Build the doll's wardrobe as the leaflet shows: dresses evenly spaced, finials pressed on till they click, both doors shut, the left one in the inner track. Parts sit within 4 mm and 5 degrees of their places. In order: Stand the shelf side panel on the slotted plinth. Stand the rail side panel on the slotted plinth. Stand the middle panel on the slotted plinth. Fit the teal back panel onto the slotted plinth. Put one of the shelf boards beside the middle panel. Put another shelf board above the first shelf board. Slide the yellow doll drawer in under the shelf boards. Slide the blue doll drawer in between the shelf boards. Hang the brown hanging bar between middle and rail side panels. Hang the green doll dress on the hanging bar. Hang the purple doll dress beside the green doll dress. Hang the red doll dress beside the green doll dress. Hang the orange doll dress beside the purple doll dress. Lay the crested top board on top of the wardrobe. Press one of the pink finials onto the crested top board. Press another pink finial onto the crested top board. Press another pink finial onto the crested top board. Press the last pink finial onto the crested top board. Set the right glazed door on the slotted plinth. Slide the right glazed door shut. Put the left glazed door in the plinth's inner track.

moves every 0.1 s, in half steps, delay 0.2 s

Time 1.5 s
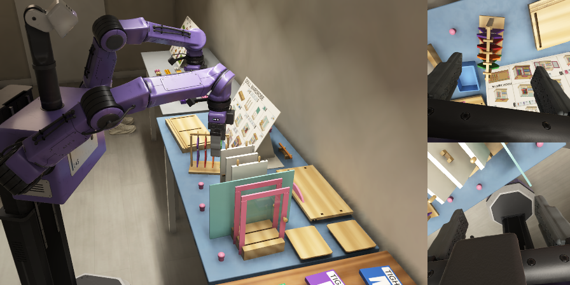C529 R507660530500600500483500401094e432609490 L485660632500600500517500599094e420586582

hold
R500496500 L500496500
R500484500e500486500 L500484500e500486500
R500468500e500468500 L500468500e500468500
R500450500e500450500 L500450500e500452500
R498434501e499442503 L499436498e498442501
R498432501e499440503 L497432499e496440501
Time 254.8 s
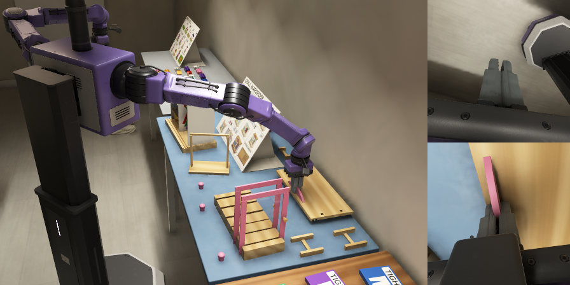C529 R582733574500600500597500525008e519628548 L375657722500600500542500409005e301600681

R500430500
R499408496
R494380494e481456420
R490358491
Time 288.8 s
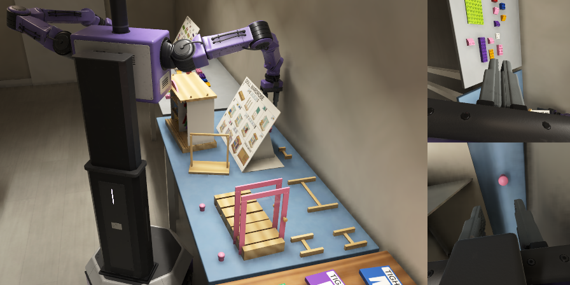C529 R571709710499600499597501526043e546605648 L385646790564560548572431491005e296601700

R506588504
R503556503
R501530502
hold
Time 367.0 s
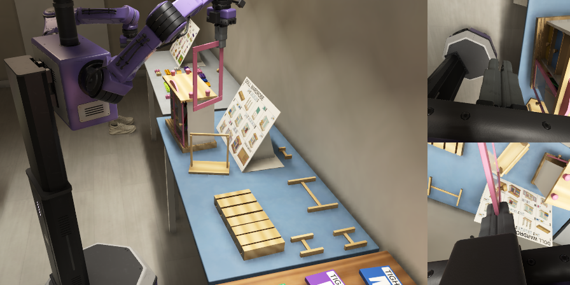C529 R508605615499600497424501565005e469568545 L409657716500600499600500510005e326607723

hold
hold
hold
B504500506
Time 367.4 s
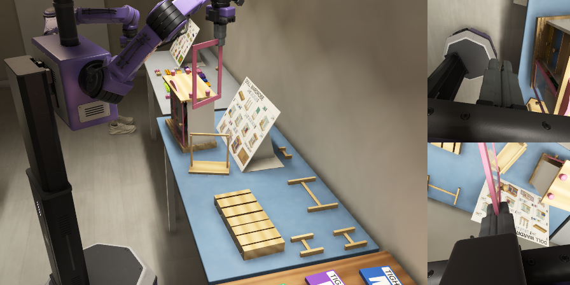C529 R508605616499600498424501565005e469568546 L410656716500600500600500510005e326607723

B510500518
B518501532
R503502508 L502504506 B525501545
L501504508 B531502555
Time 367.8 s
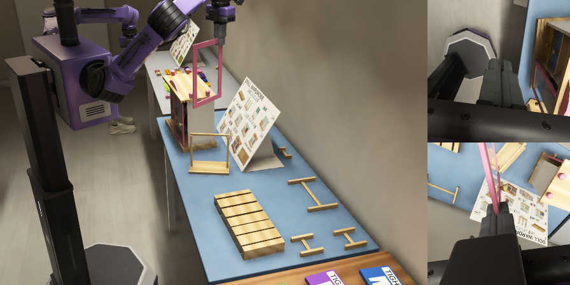C529 R508604619499600498423501563005e471568549 L408656717500600500599500511005e325607724

R501502510498498501500 B536502564
L497500503 B541503571
B544503576
B546503580
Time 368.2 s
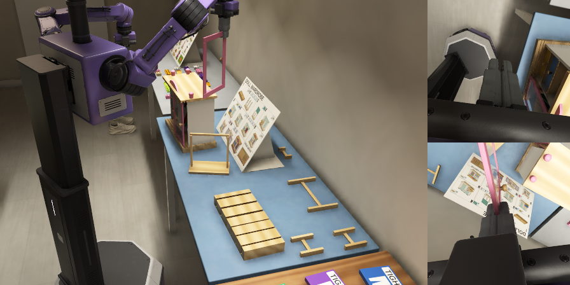C529 R513605648499600497414501551005e486567572 L399656730500600500596500526005e315607723

B546503580
R497498503 B545503579
B543503576
B540503570
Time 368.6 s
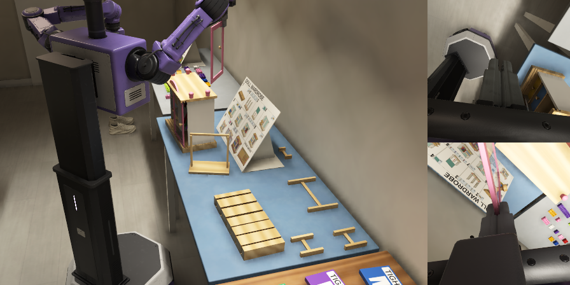C529 R511605692500600497405501530005e502568612 L382656745500600500588500547005e302607720

B535502561
R498498494 B529502551
B523501540
R501498491 B516501528
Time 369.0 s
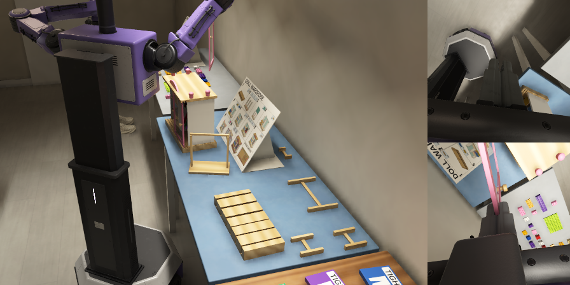C529 R501605730501600497400501510005e508567650 L363656756500600499577500564005e290607715

L503498495 B508501514
R504498492500502500500 L503498497
hold
hold
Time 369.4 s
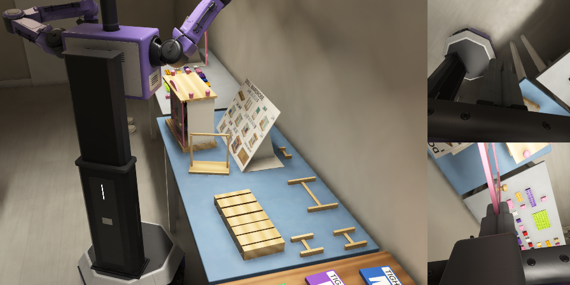C529 R494605745501600497400501501005e509567666 L355657760501600499571500571005e286607712

hold
hold
hold
hold
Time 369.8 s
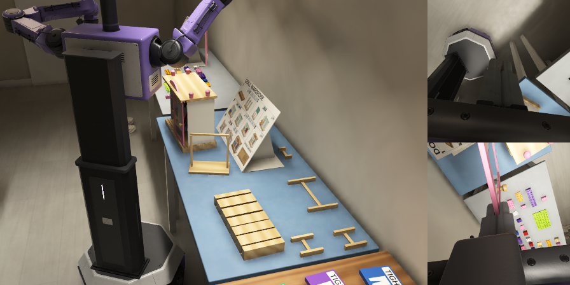C529 R494605744501600497400501502005e509567665 L355656759500600500571500571005e286607712

hold
hold
hold
hold
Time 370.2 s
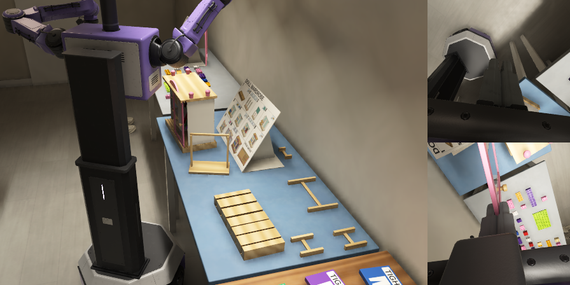C529 R494605745501600497400501502005e509567665 L355656759500600500571500571005e286607712

R481502506500498500500 B500500500
R460506512500496500500
R423510522500494500500
R388514531498492501500
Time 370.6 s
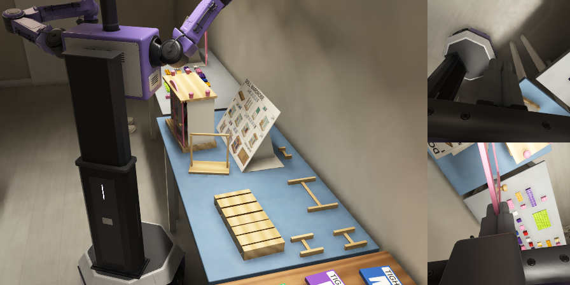C529 R494605745501600497400501502005e509567666 L355656759500600500571500571005e286607712

R359518539498490501500
R343522542498488501500
R335526543500488500500
R334532541500490500500
